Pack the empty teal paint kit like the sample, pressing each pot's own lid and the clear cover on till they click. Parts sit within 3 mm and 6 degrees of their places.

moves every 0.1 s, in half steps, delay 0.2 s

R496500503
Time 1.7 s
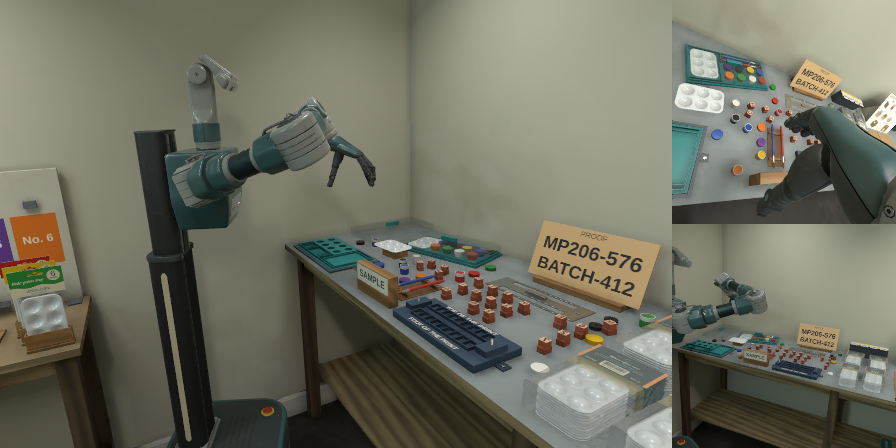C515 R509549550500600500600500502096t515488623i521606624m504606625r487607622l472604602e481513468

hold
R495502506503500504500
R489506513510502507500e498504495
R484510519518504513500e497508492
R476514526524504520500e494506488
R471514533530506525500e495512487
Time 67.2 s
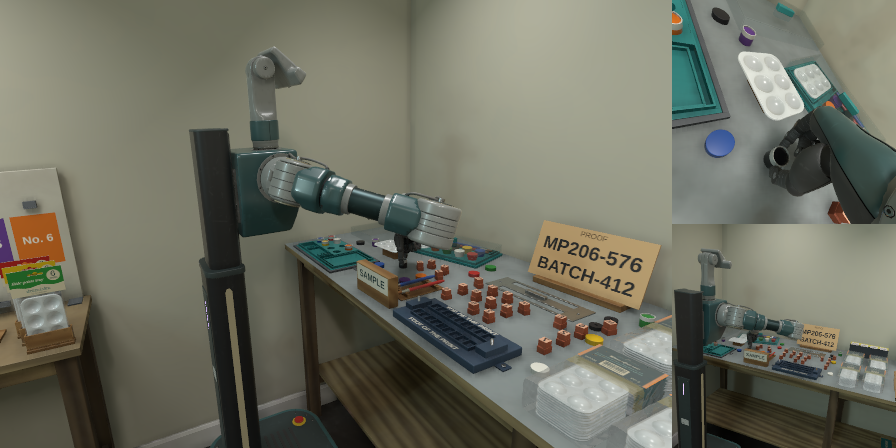C515 R550617571499600501540499592013t515528624i515567625m506544571r490540564l479539558e549559466

R495464502m500500497r500501498l501501498
R481440513r500501498
R458430533l500501498
R433438557
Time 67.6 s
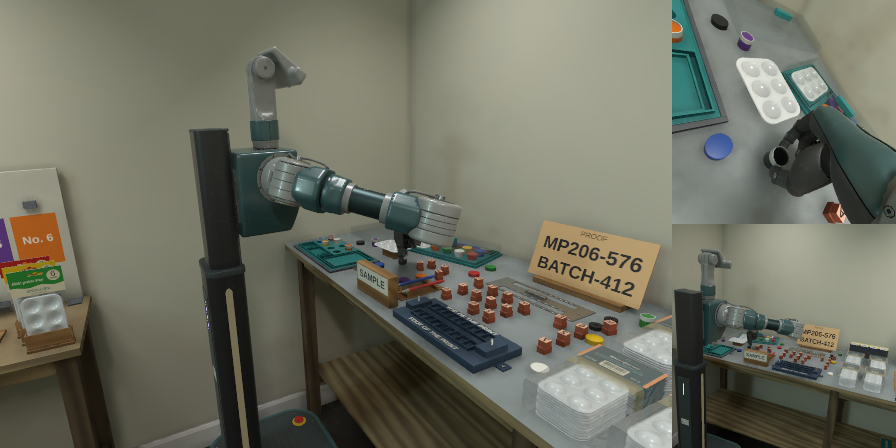C515 R549611571499600501540499592013t515527624i516566625m506544567r490541561l479540555e550556466

R414460569t501505499m500501499r500501499e526494594
R403480578
R401492581
R399498580
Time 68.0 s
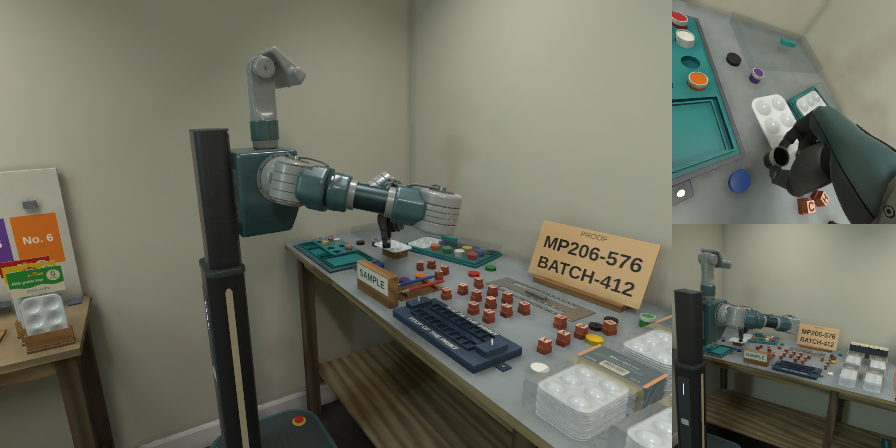C515 R533601584499600501540499592013t515528624i516567625m506544566r490542559l479541554e555555484

R399500580
R399502580501500498500e483514632
R399504580
R404504576
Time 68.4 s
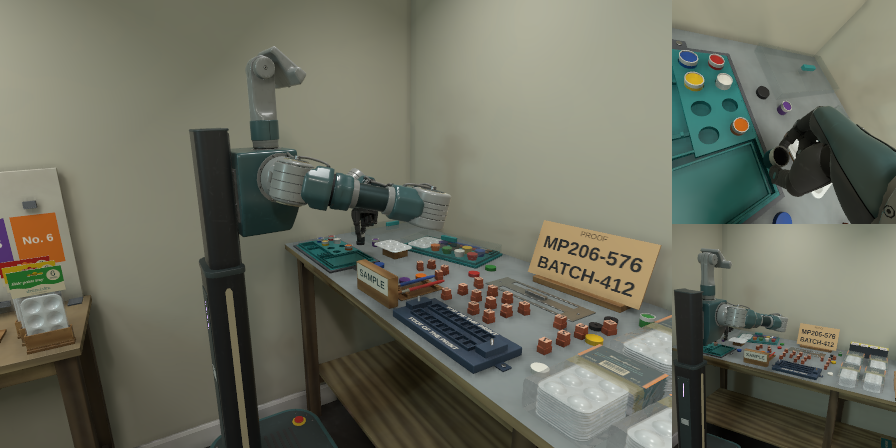C515 R513601600499600501540499592013t515528624i516567625m506545566r490542559l479541554e553560511

R408508571
R425514559
R447518541e468510558
R472516522
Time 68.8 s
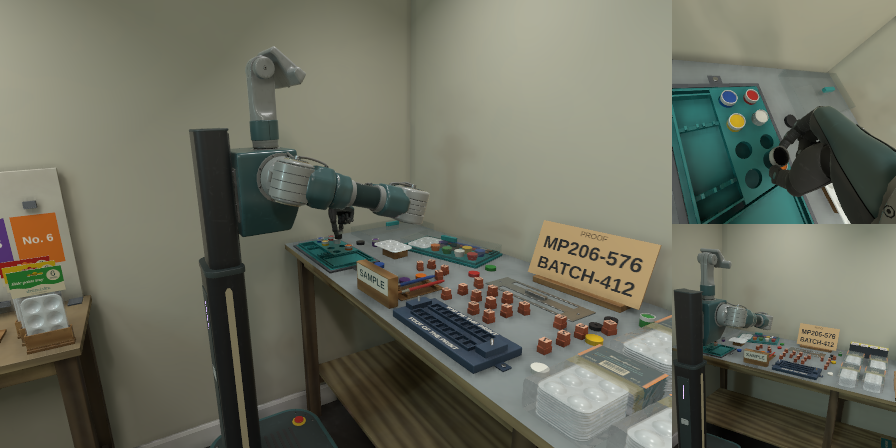C515 R494603615500600501540499592013t515528624i516567625m506545566r490542559l479541554e545563533

R488508507
hold
R498500499
hold
